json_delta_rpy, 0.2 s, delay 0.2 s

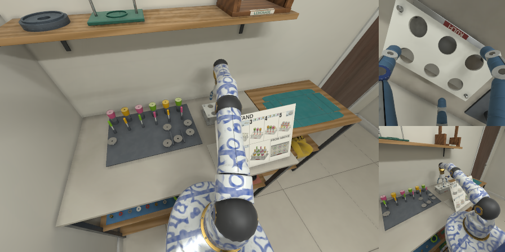R 684 -231 110, -1 -15 -99, -3 99 -15, 138, tips 0 -79 147, 66 38 148, -65 38 148. Base. Head -14 50. Camera 15 133 764, 62 -15 -77, -23 -97 0

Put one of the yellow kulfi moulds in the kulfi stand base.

{"arm": {"position": {"x": 5.5, "y": 19.8, "z": 5.4}, "rotation": {"roll": -0.1, "pitch": -1.5, "yaw": 0.0}, "grip": 0.93, "thumb": {"thumb_x": 0.0, "thumb_y": 10.4, "thumb_z": 0.0}, "index": {"index_x": -7.5, "index_y": -4.7, "index_z": 0.4}, "middle": {"middle_x": 8.0, "middle_y": -4.9, "middle_z": 0.0}}}
